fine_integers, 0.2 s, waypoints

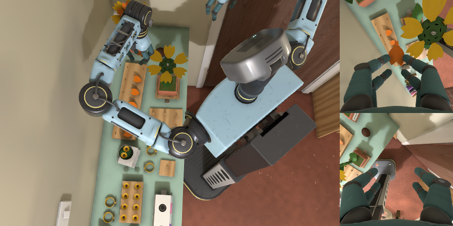R 397 -246 353, 1 0 -100, -1 -100 0, 74, tips 19 -45 131, 19 45 131, -19 45 131, -19 -45 131. L 444 124 322, -6 16 -98, -92 -40 -1, 24, tips 19 20 131, 19 -20 131, -19 -18 131, -19 19 131. Base. Camera -39 364 1284, 23 -19 -95, -63 -78 0
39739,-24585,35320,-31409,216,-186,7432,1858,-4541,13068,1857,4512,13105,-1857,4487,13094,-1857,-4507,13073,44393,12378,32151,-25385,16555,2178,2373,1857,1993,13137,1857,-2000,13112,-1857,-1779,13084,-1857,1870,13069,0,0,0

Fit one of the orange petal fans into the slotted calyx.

39731,-24611,35314,-31410,217,-199,7481,1859,-4624,13061,1857,4602,13100,-1857,4578,13089,-1857,-4589,13067,38577,9790,34420,-28507,11014,2758,913,1857,1825,13101,1857,-1781,13103,-1857,-1776,13089,-1857,1864,13073,-1,6,2
